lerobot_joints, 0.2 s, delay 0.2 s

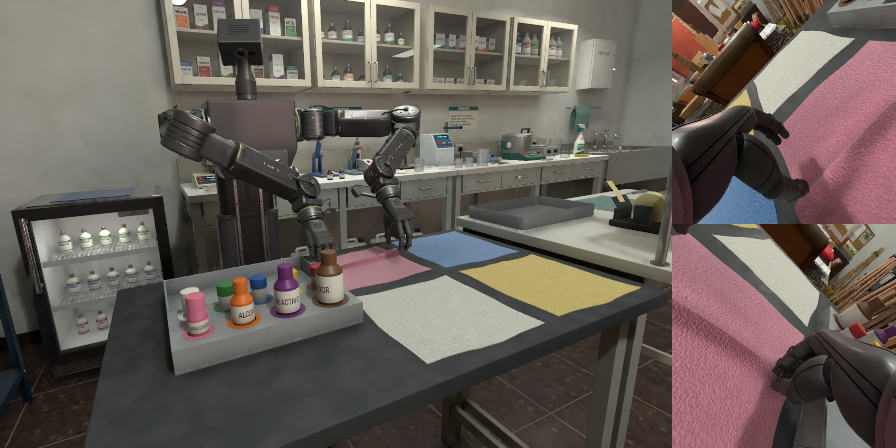R joints 88 5 -120 95 44 -69 111, 498 55 14, 1 0 -100, 100 -1 1, 0, tips 15 36 103, 20 47 105, 6 47 105, -8 36 47, -19 35 43. L joints 92 60 -120 115 36 -49 81, 514 247 47, 2 0 -100, -100 2 -2, 54, tips 13 -7 104, 20 -73 105, 5 -73 105, -8 -34 56, -18 -33 50. Torso joints 721. Base. Camera 1285 -281 327, -88 41 -23, 43 90 -4
{"right_j1.pos": 88.1, "right_j2.pos": 4.8, "right_j3.pos": -119.6, "right_j4.pos": 95.0, "right_j5.pos": 44.2, "right_j6.pos": -68.5, "right_j7.pos": 110.8, "right_grip.pos": 0, "right_thumb_x.pos": 14.7, "right_thumb_y.pos": 35.9, "right_thumb_z.pos": 102.9, "right_index_x.pos": 20.3, "right_index_y.pos": 47.2, "right_index_z.pos": 105.2, "right_middle_x.pos": 6.0, "right_middle_y.pos": 46.9, "right_middle_z.pos": 104.9, "right_ring_x.pos": -8.1, "right_ring_y.pos": 36.0, "right_ring_z.pos": 46.9, "right_little_x.pos": -18.6, "right_little_y.pos": 34.7, "right_little_z.pos": 42.6, "left_j1.pos": 92.4, "left_j2.pos": 60.2, "left_j3.pos": -119.8, "left_j4.pos": 115.0, "left_j5.pos": 35.7, "left_j6.pos": -49.5, "left_j7.pos": 80.7, "left_grip.pos": 67, "left_thumb_x.pos": 13.0, "left_thumb_y.pos": -6.5, "left_thumb_z.pos": 104.2, "left_index_x.pos": 19.9, "left_index_y.pos": -72.9, "left_index_z.pos": 105.4, "left_middle_x.pos": 5.4, "left_middle_y.pos": -73.2, "left_middle_z.pos": 105.0, "left_ring_x.pos": -8.2, "left_ring_y.pos": -34.0, "left_ring_z.pos": 55.6, "left_little_x.pos": -17.9, "left_little_y.pos": -32.8, "left_little_z.pos": 50.2, "t1.pos": 720.7, "forward.pos": 0.0, "left.pos": 0.0, "turn_left.pos": 0.0}

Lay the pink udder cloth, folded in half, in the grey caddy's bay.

{"right_j1.pos": 88.0, "right_j2.pos": 4.8, "right_j3.pos": -119.6, "right_j4.pos": 94.8, "right_j5.pos": 44.1, "right_j6.pos": -68.4, "right_j7.pos": 110.8, "right_grip.pos": 0, "right_thumb_x.pos": 18.1, "right_thumb_y.pos": 66.1, "right_thumb_z.pos": 84.3, "right_index_x.pos": 15.9, "right_index_y.pos": 28.8, "right_index_z.pos": 96.2, "right_middle_x.pos": 3.8, "right_middle_y.pos": 30.2, "right_middle_z.pos": 95.4, "right_ring_x.pos": -8.1, "right_ring_y.pos": 36.1, "right_ring_z.pos": 46.7, "right_little_x.pos": -18.4, "right_little_y.pos": 34.7, "right_little_z.pos": 42.6, "left_j1.pos": 91.4, "left_j2.pos": 61.3, "left_j3.pos": -120.0, "left_j4.pos": 117.3, "left_j5.pos": 34.0, "left_j6.pos": -50.9, "left_j7.pos": 81.6, "left_grip.pos": 55, "left_thumb_x.pos": 13.1, "left_thumb_y.pos": -15.0, "left_thumb_z.pos": 104.2, "left_index_x.pos": 19.9, "left_index_y.pos": -68.2, "left_index_z.pos": 105.4, "left_middle_x.pos": 5.3, "left_middle_y.pos": -68.6, "left_middle_z.pos": 105.0, "left_ring_x.pos": -8.2, "left_ring_y.pos": -34.0, "left_ring_z.pos": 54.4, "left_little_x.pos": -17.9, "left_little_y.pos": -32.8, "left_little_z.pos": 49.1, "t1.pos": 720.6, "forward.pos": 0.0, "left.pos": 0.2, "turn_left.pos": 0.0}
